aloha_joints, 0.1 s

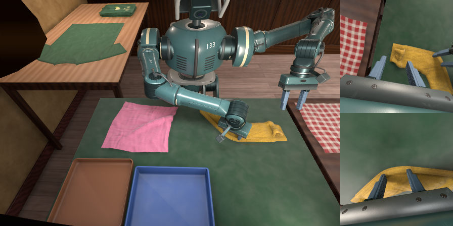R joints 92 -9 -94 61 -67 83 -80, 412 154 816, -29 18 -94, -52 -85 0, 50. L joints 12 111 4 129 103 -74 41, 368 355 941, 35 1 -94, 3 -100 0, 50. Torso joints 242. Base. Camera 891 -64 1448, -69 -6 -73, -5 100 -3
[0.214, 1.931, 0.062, 2.247, 1.792, -1.294, 0.710, 0.45, 1.598, -0.163, -1.633, 1.069, -1.177, 1.457, -1.393, 0.45, 0.242, 0.000, 0.000, 0.000]

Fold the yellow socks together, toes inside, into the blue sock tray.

[0.211, 1.932, 0.063, 2.246, 1.793, -1.294, 0.710, 0.45, 1.594, -0.164, -1.636, 1.070, -1.181, 1.452, -1.395, 0.45, 0.242, 0.000, 0.000, 0.000]
